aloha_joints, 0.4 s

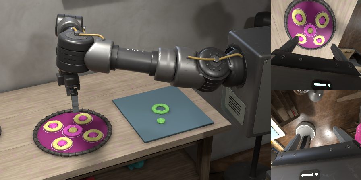R joints 147 45 -136 114 -75 33 148, 448 -378 327, 0 0 -100, 0 -100 0, 110. L joints 126 74 -131 91 -84 9 14, 420 608 162, 0 0 -100, -100 0 0, 110. Torso joints 725. Camera -933 779 1010, 82 -25 -51, -29 -96 -1
[2.194, 1.295, -2.282, 1.585, -1.460, 0.160, 0.242, 1.00, 2.563, 0.791, -2.367, 1.995, -1.306, 0.579, 2.580, 1.00, 0.725]

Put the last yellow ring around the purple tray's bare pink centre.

[2.276, 1.275, -2.368, 1.581, -1.455, 0.189, 0.242, 1.00, 2.567, 0.791, -2.367, 1.993, -1.309, 0.583, 2.577, 1.00, 0.724]
